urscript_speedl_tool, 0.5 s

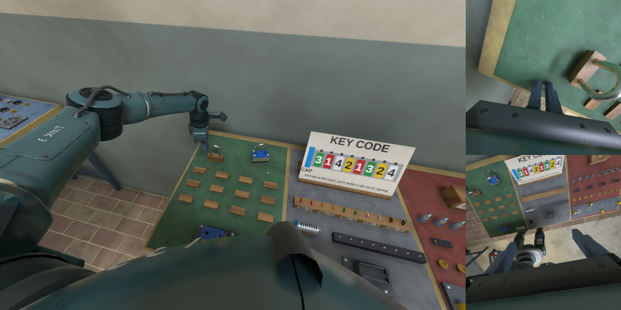R 313 36 159, 0 100 0, 97 0 -24, 110. L -116 540 535, 1 100 1, 1 1 -100, 10. Base. Head 14 48. Camera 1407, 0 74 67, 100 0 0

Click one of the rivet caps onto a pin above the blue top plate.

speedl(in_tool([0.000, 0.000, 0.000, 0.00, 0.00, 0.00]), a=5) # right
rq_move(0) # right
speedl(in_tool([0.002, 0.008, -0.030, 0.00, 0.00, -0.04]), a=5) # left
rq_move(255) # left
set_base([0.000, 0.000, 0.000])
set_head([0.00, 0.00])
